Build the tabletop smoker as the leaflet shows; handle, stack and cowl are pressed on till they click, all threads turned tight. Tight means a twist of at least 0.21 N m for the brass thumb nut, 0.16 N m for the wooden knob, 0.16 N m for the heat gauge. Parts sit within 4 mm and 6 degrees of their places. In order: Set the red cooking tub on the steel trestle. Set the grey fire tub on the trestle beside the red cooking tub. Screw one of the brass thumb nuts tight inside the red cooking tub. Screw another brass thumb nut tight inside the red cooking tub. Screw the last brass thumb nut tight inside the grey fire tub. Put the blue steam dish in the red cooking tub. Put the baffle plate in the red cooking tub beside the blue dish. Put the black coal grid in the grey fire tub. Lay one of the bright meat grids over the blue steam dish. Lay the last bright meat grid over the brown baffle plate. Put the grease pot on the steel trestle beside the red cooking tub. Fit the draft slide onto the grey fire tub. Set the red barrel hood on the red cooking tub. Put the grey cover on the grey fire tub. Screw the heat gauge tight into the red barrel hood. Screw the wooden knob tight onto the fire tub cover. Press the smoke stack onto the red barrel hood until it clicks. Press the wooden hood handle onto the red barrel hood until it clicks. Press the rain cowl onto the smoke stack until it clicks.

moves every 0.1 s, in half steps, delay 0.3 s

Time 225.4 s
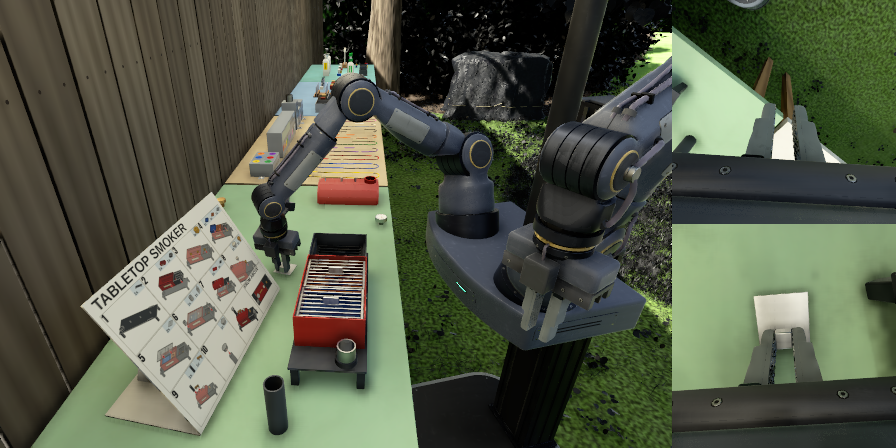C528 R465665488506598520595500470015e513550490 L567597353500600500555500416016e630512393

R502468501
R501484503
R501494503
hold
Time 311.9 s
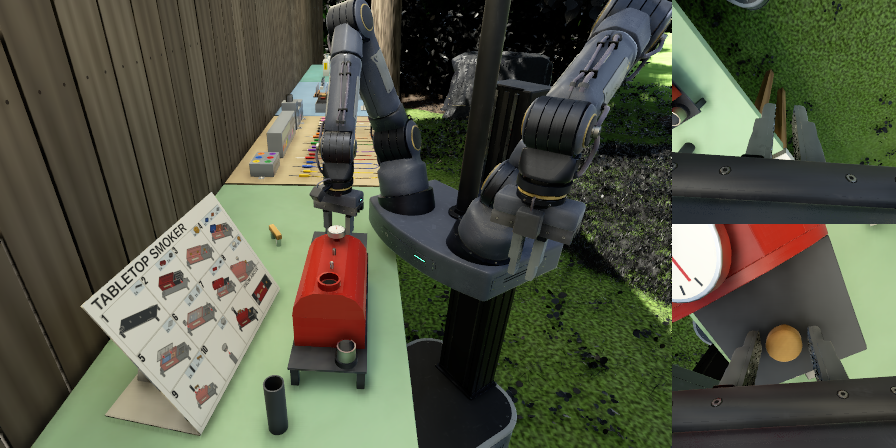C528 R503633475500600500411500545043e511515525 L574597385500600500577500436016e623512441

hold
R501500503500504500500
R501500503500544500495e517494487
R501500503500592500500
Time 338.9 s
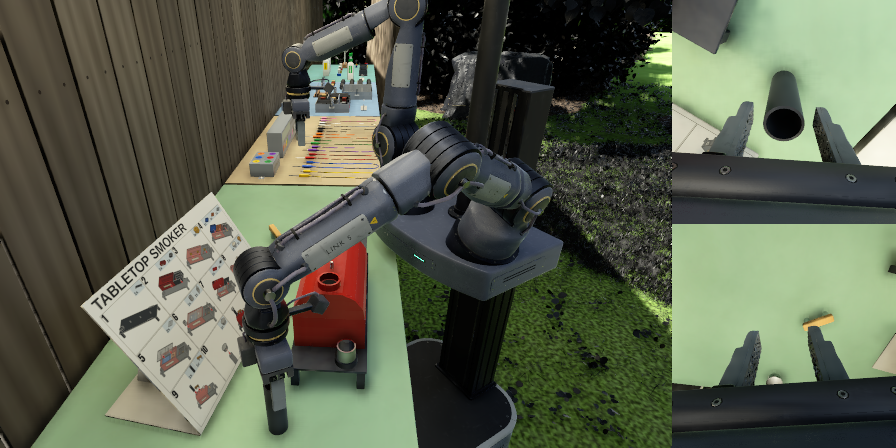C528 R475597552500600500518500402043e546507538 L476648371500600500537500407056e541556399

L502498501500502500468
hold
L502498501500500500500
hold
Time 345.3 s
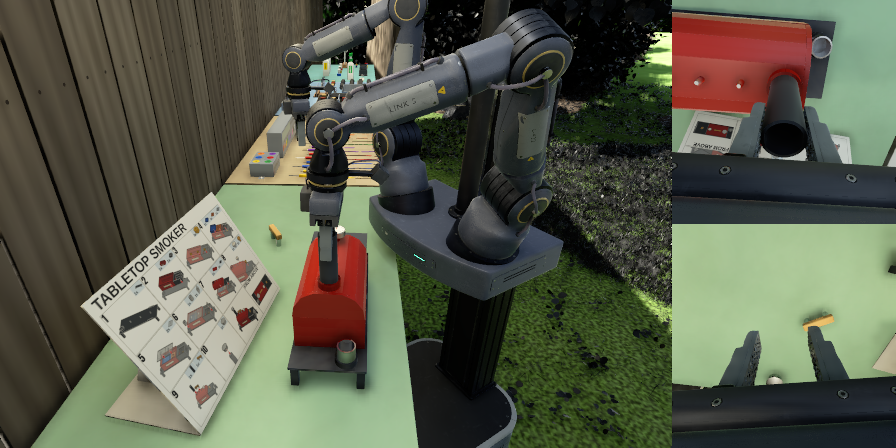C528 R476597552500600500518500402043e546507539 L498603412498600500491500400034e573519415

hold
L504496500
hold
hold
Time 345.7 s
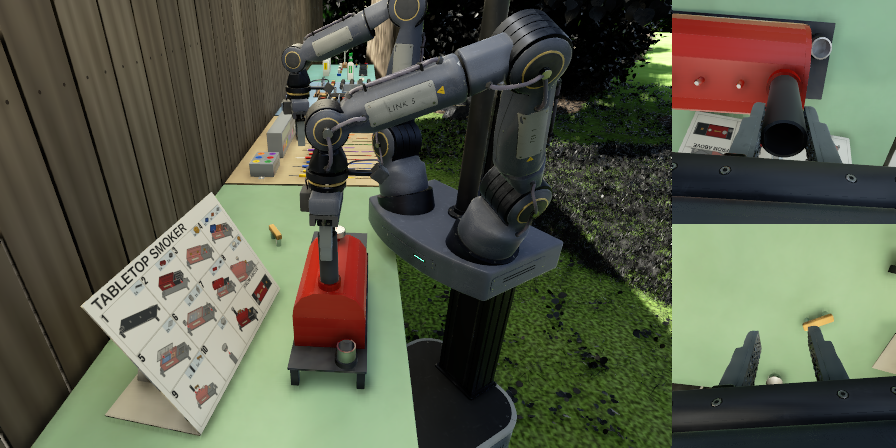C528 R475597552500600500518500402043e546507538 L498603412499600500491500400034e573519415

hold
L502496501
hold
L502494501
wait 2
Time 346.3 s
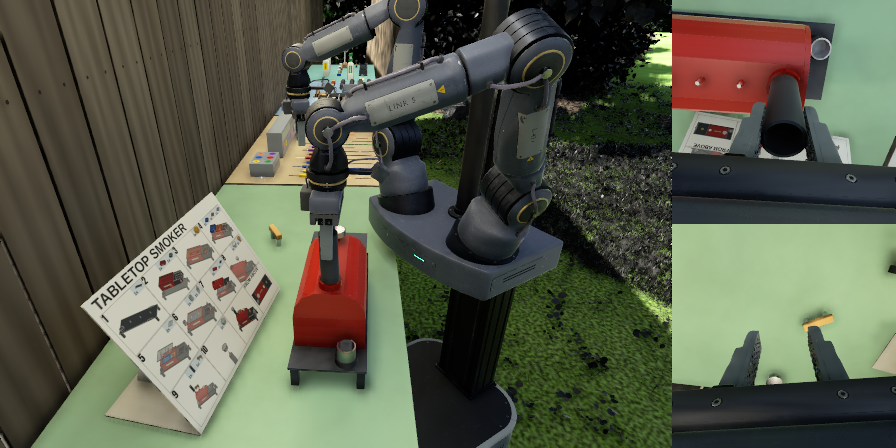C528 R475597552500600500518500402043e546507538 L498603412499600500491500400034e573519415

hold
L503496499
L503494499
hold
hold
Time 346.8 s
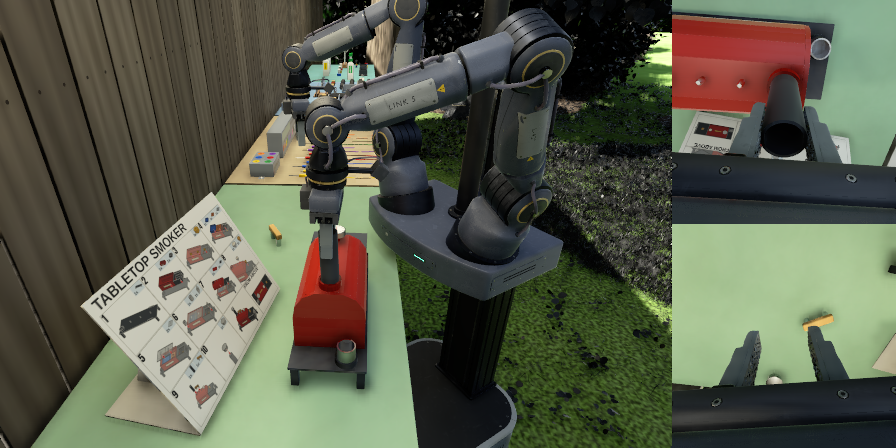C528 R475597552500600500518500402043e546507538 L498602412499600500491500400034e573519415

hold
L503502502
L503504502
L502506501
L502506501500500500512
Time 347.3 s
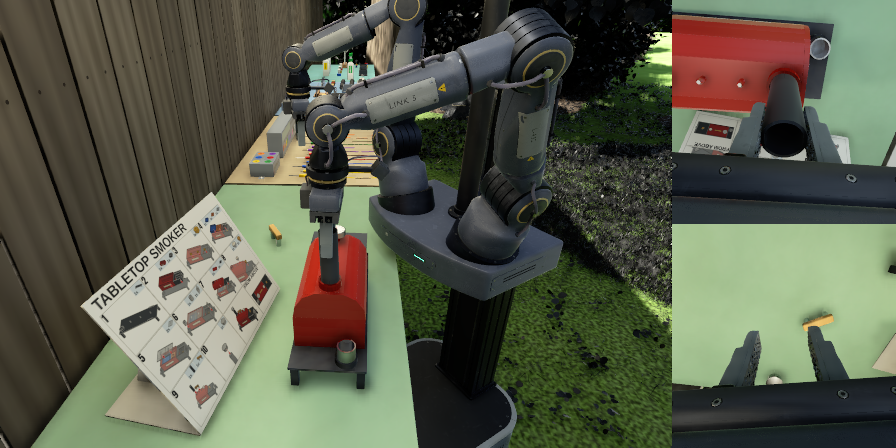C528 R475597552500600500518500402043e546507538 L498602412499600500491500400034e573519415

L502504501
hold
hold
hold
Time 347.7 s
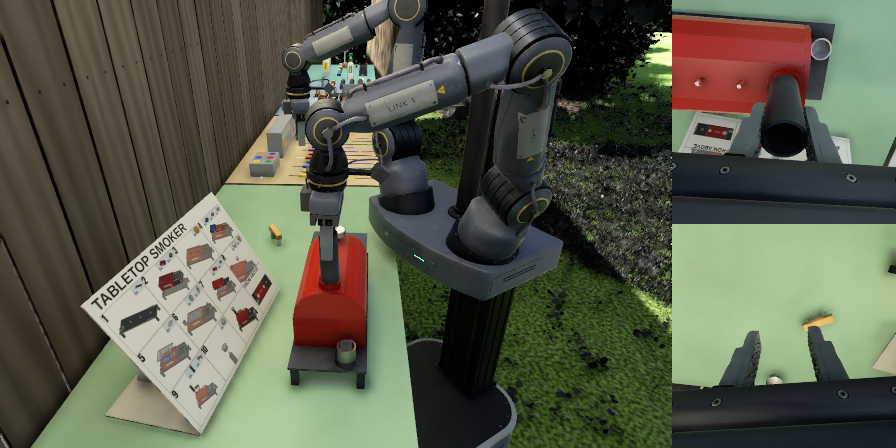C528 R475597552500600500518500402043e546507538 L498603412499600500491500400034e573519415

hold
L502496501
L502486501
L502472501
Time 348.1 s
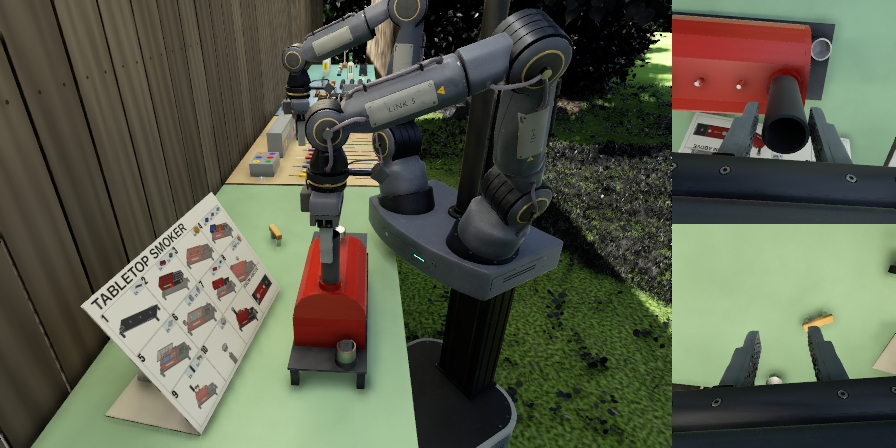C528 R475597552500600500518500402043e546507538 L498603412499600500491500400046e573519415

L502460501
L504454500
L504460500
L504466500
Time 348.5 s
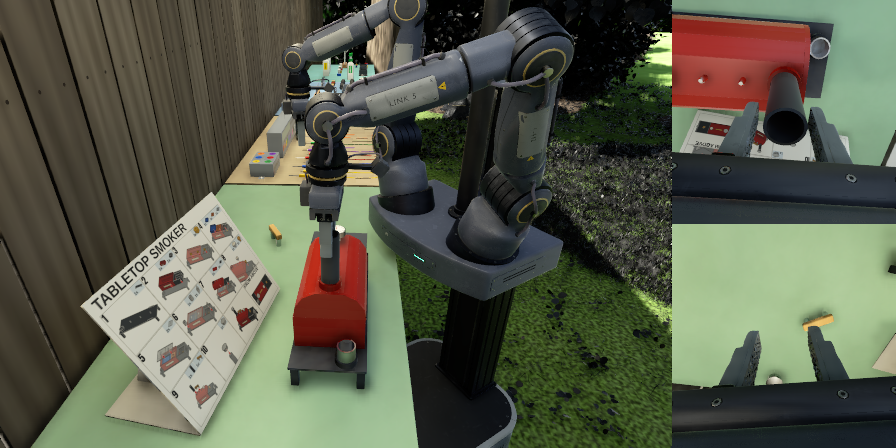C528 R475597552500600500518500402043e546507538 L498599412499600500491500400046e573519416

L502482501
L502494501
hold
L503500499501500498480
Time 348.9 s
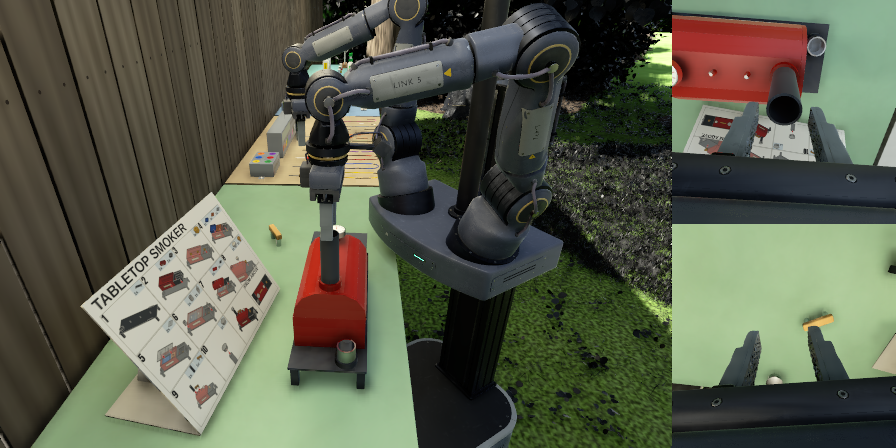C528 R475597552500600500518500402043e546507538 L499592412499600500491500400046e576517417

hold
L502498501
hold
hold
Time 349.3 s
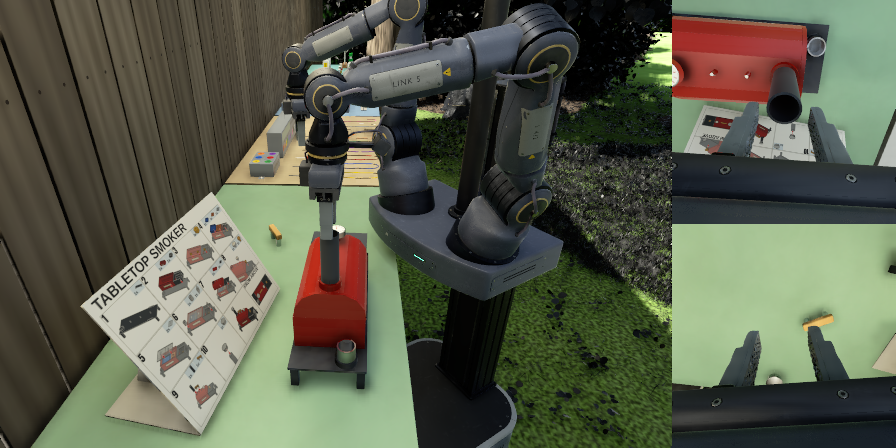C528 R475597552500600500518500402043e546507538 L498592412500600500491500400046e575518417

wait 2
L502504501
L502508501
L503510499
L503508499
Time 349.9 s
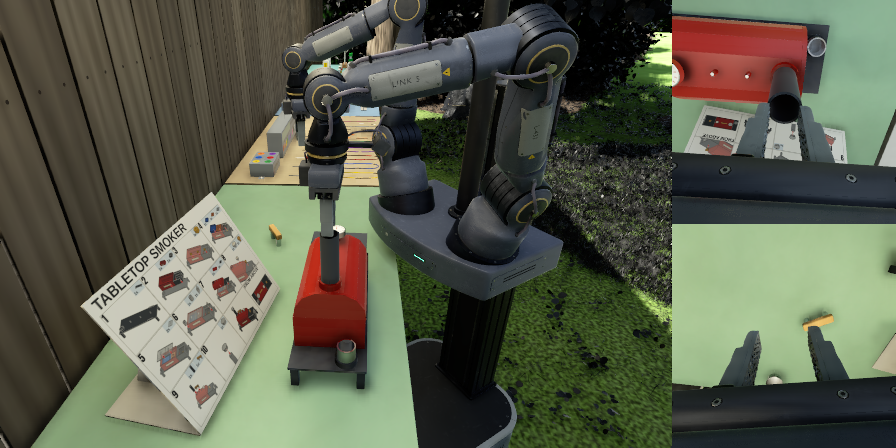C528 R475597552500600500518500402043e546507538 L498591412500600500491500400026e575518417

hold
L503502502
hold
hold
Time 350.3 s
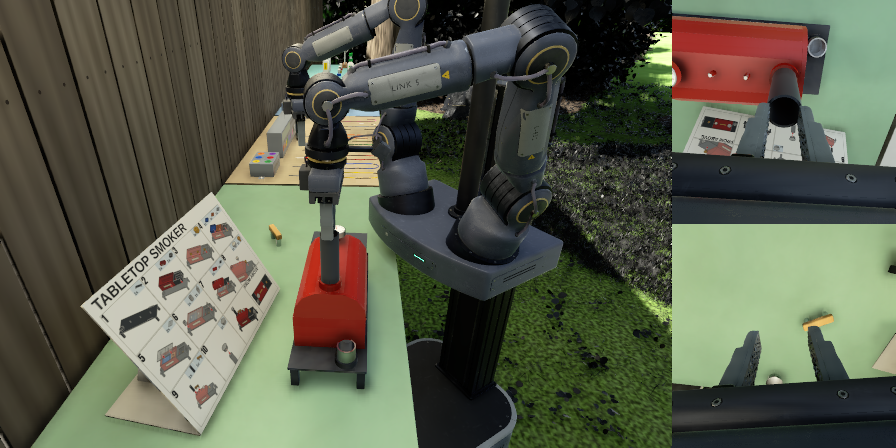C528 R475597552500600500518500402043e546507538 L498593412500600500491500400026e575518416

L502508501
L502514501
L502522501500500500500
L503530499
L503536499
L503540499
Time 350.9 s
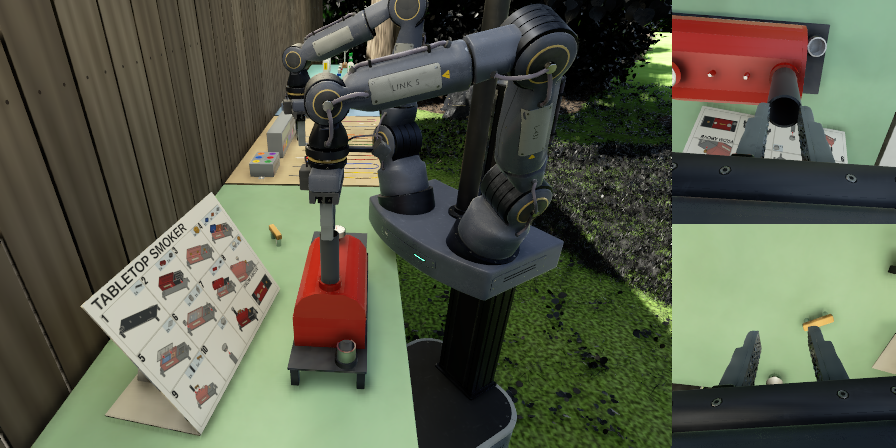C528 R476597552500600500518500402043e546507539 L498593412499600500491500400026e575518417

L504542500
hold
hold
L504532500
L504522500
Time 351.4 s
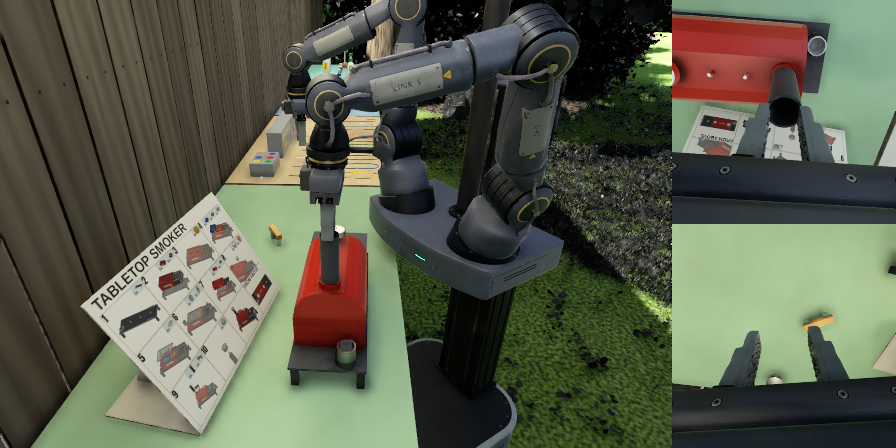C528 R476597553499600500518500402043e546507539 L498594412499600500491500400026e575518416

L503512502
L503504502
L503502502
hold
hold
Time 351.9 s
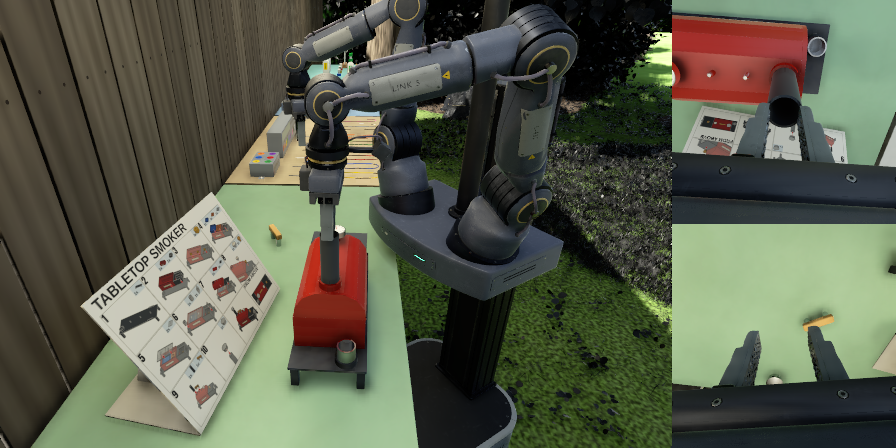C528 R476597552500600500518500402043e546507539 L498594412500600500491500400026e575518417

hold
R503502499500500500497 L504500500
R503508488500494500500 L507490500500498500500
R502518469500488500500 L519476495500494500500
R501534440500478500500 L549472485500484500500
R500546421500470500500 L575478475500474500500
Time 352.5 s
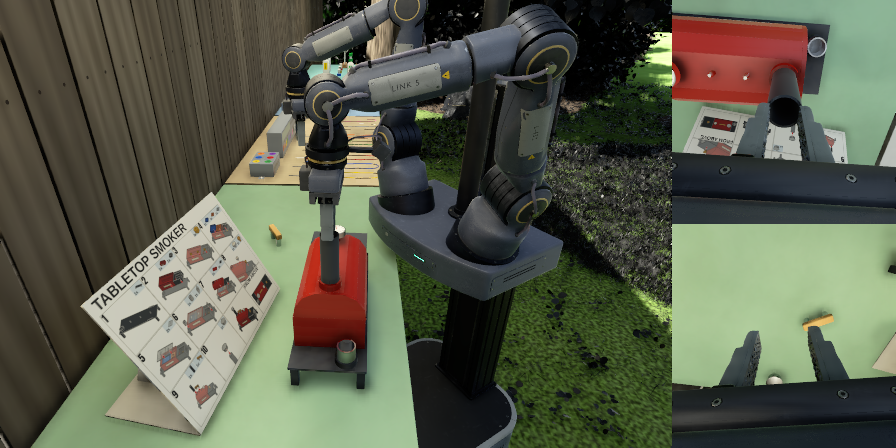C528 R475597552500600500518500402043e546507538 L498594412500600500491500400026e575518417

R501540431500472500500 L569486478500476500500
R501526454499482502500e476504537 L548494486500482500500
R499520467499486502500e476506541 L535498488500486500500
R499518469500488500500 L535498488500488500500
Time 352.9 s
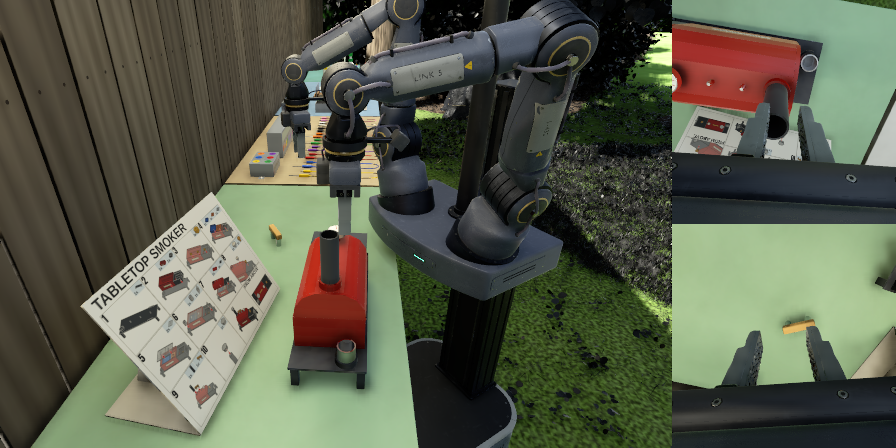C528 R475604540500600500533500406040e543507542 L508589409500600500502500400026e584515418

R499518469500488500500 L535496488500488500500
R500518468500488500500e464510537 L537498489500488500500
R500518468499486502500e469506514 L537498489500486500500
R499522462499484502500e479496464 L542500488501484498500
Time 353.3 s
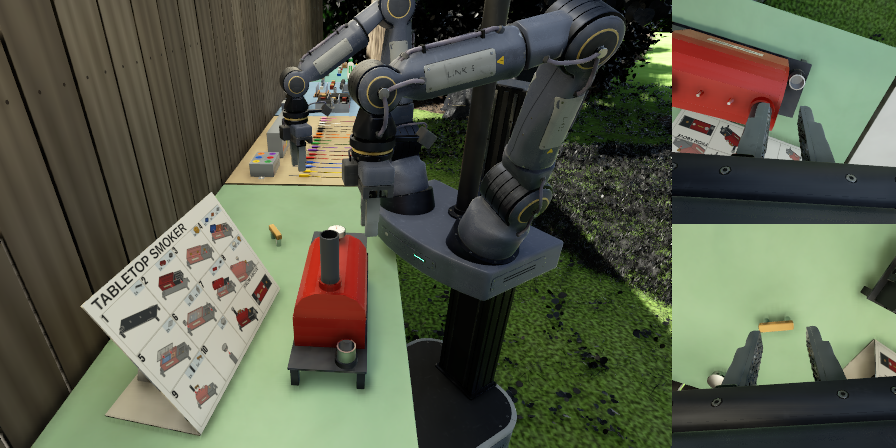C528 R475609531500600501545501410040e538508550 L517588405499600500514500401026e593513420

R499526458498480499500e485492426 L549502485501484498500
R499528455498478499500 L550504483500484500500
R499528455499478502500 L550502483500482500500
R495534453499470502500 L560502482500478500500
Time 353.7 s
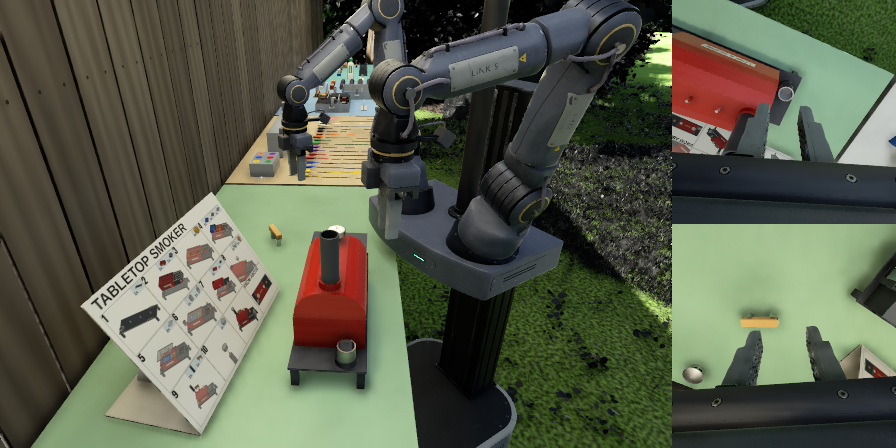C528 R474614524499600500554501416040e532509551 L525588403500600500525500403026e599513422

R485554447500448500500 L586510472498470499500
R474568457500424500500 L607516464498462499500
R462568494498408499500 L617520460500458500500
R452560539498400499500 L615522463500458500500
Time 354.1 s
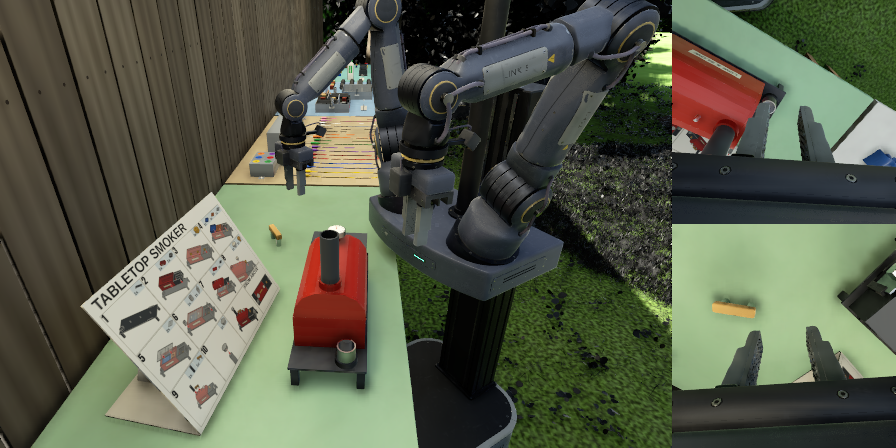C528 R473621514500600500569501427040e527509536 L536589398499600500538500408026e608512426

R443548578499400502500 L603522468500462500500
R442550594499402502500 L589522471501466498500
R454560582499420502500 L562514481501478498500
R469568561500442500500 L538508487498488499500
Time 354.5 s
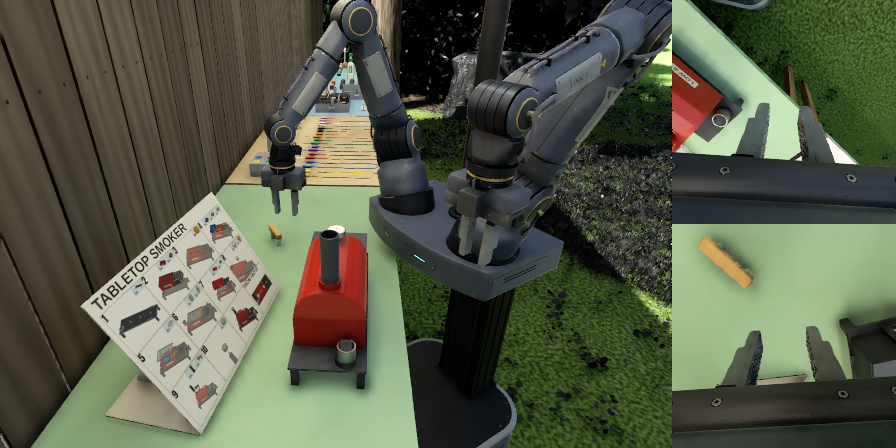C528 R465635511501600501599499483040e511515529 L559593390499600500564500423026e620513435

R486554531500472500500 L515504495498494499500
R496536511499492502500
R501516503
hold
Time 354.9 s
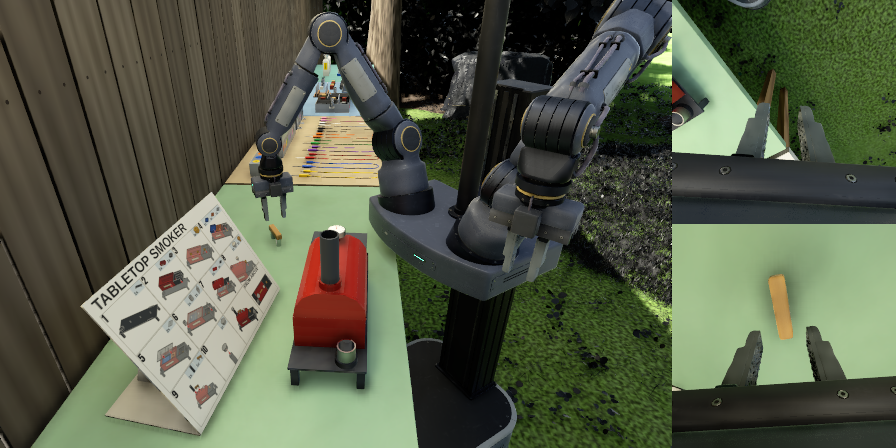C528 R455650529501600500590499544040e493524538 L574597385499600500577500436026e624513440

hold
hold
R500510500
R500522500
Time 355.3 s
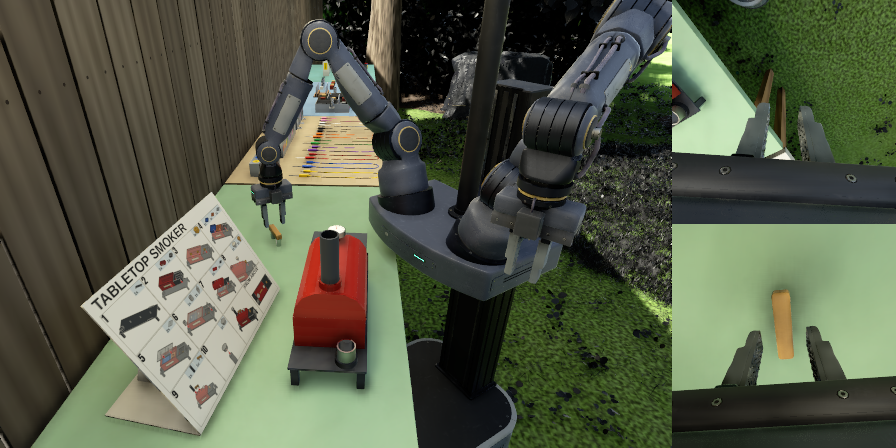C528 R455653529500600500589500545040e492526538 L574597385500600500577500437026e624513440

R502530501
R501532503502502501500
R501528503
R502522501500500500500
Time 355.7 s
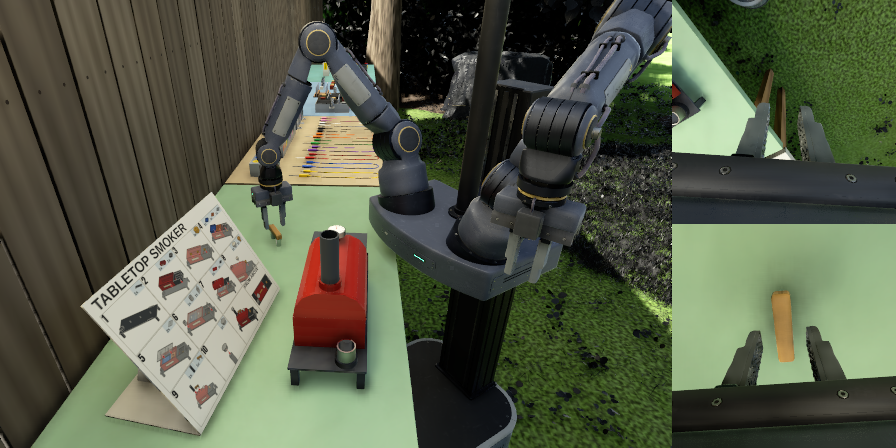C528 R454656529500600500589500545040e489528537 L574597385500600500577500437026e624513440

R502514501 L503498502
hold
hold
R502498501500500500468
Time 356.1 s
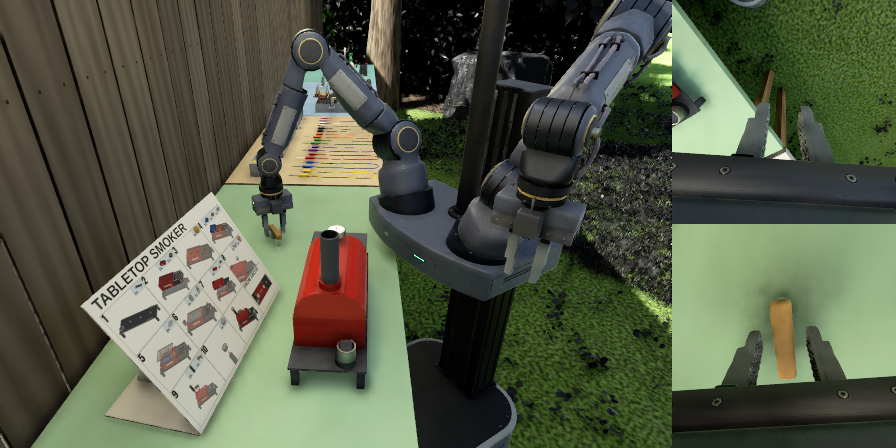C528 R454662529500600500590500544040e486531535 L574597385500600500577500437026e624513440

hold
hold
hold
hold
hold
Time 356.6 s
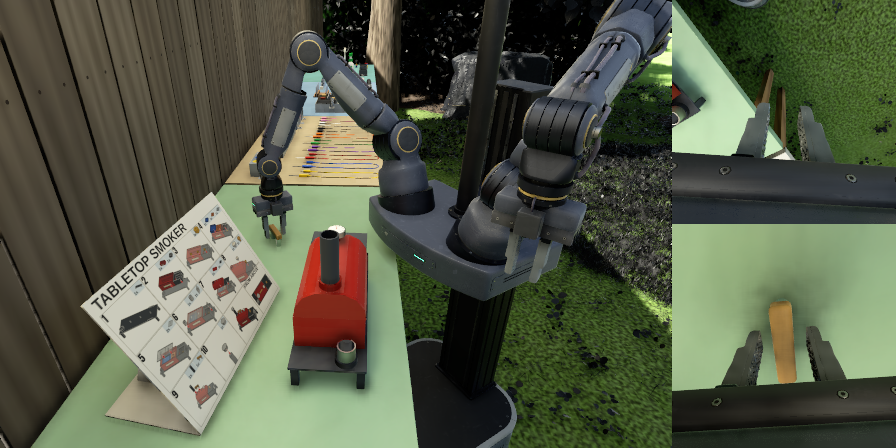C528 R454662529500600500590500544036e485532535 L574597385500600500577500437026e624513440

R502496501
R502488501
R502476501
R503458499
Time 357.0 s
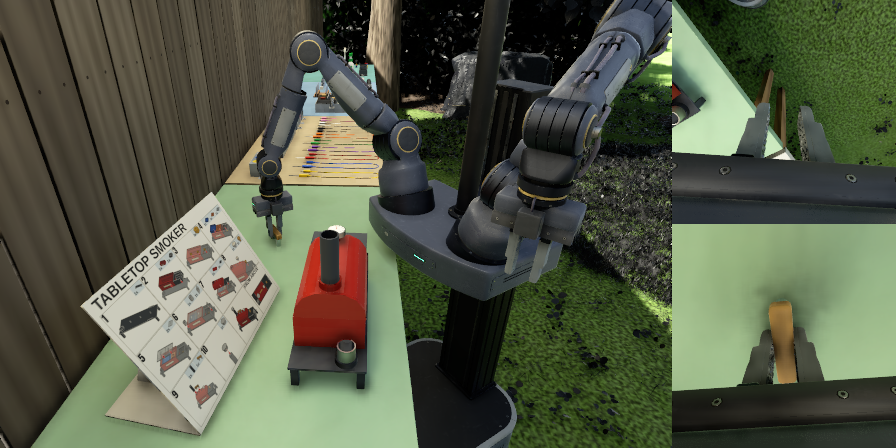C528 R454662529500600500590500544017e485532535 L574597385500600500577500437026e624513440

R502444501
R500452500e533472503
R502468501
R500484500
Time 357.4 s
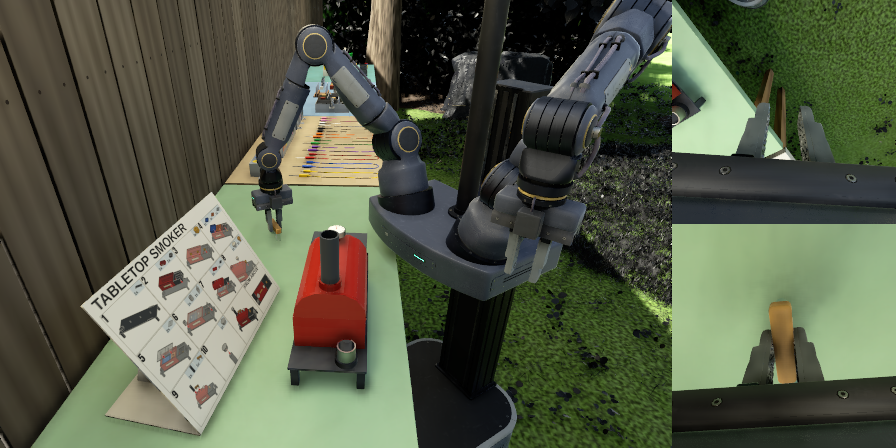C528 R455656529500600500590500544017e489528536 L574597385500600500577500437026e624513440

hold
hold
hold
R508490491500502500500
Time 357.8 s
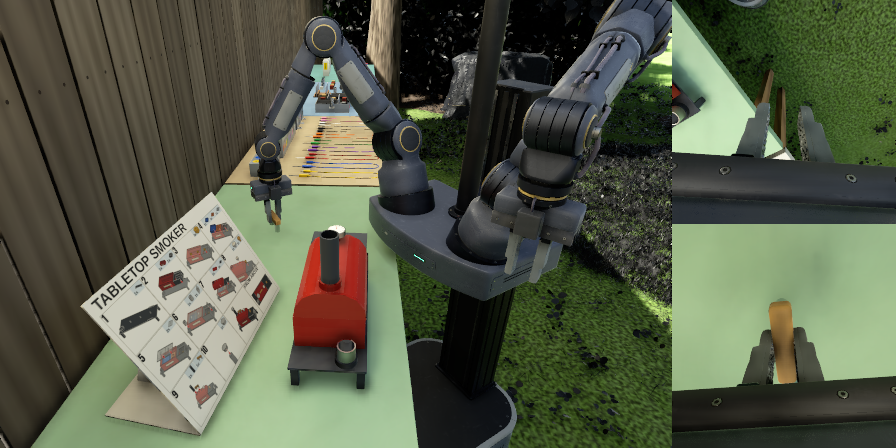C528 R454650529500600500590500544017e494524537 L574597385500600500577500437026e624513440

R514476476500504500500
R525456454500506500500
R534438434500510500500
R540426421500514500500
R541422415500514500500
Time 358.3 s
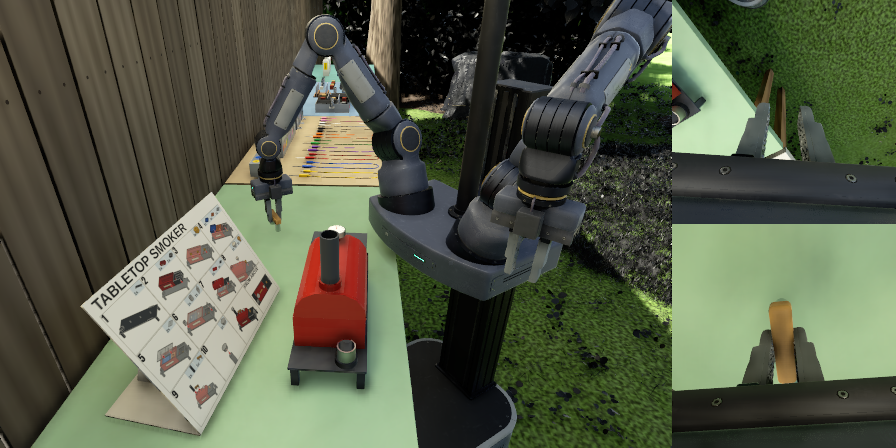C528 R456648527500600500590500543017e496522536 L574597385500600500577500437026e624513440

R542422413500514500500
R543422412498514499500
R546426411498514499500
R547432409501514498500e537488480
